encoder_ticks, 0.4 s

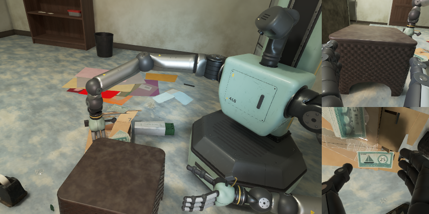R joints 89 46 -108 59 -74 9 28, 605 -450 124, -1 0 -100, 24 97 0, 87, tips 0 -53 145, 23 52 147, 0 51 147, -23 51 147. L joints -9 54 -31 131 3 0 127, 475 83 267, 69 -72 -1, -72 -69 0, 126, tips 0 76 145, 23 -74 147, 0 -74 147, -23 -74 147. Torso joints 9. Camera 857 370 841, -53 -68 -51, -81 57 8
3062,2571,819,2720,1208,2153,2372,87,0,-53,145,23,52,147,0,51,147,-23,51,147,1941,2658,1701,3534,2083,2043,3495,126,0,76,145,23,-74,147,0,-74,147,-23,-74,147,9

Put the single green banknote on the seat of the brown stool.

3015,2439,778,2447,1224,2247,2317,88,0,-54,145,23,52,147,0,52,147,-23,52,147,1941,2659,1701,3533,2083,2044,3495,126,0,76,145,23,-74,147,0,-74,147,-23,-74,147,9
